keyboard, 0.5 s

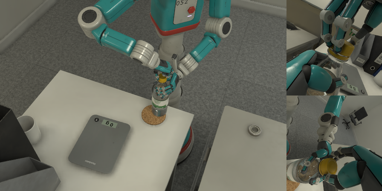R 71 773 725, 0 100 0, 96 0 28, 23, tips 5 13 82, 18 45 83, 5 48 83, -7 28 37, -14 27 34. L 52 823 719, -96 18 -19, -20 0 98, 17, tips 12 -15 81, 14 -39 81, 4 -44 81, -8 -53 80, -18 -64 70. Camera 1732, 0 77 64, 100 0 0

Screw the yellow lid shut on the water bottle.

R> x15 thumb 0 5 -4 index 0 -1 -1 middle 0 -1 -1 L> x15
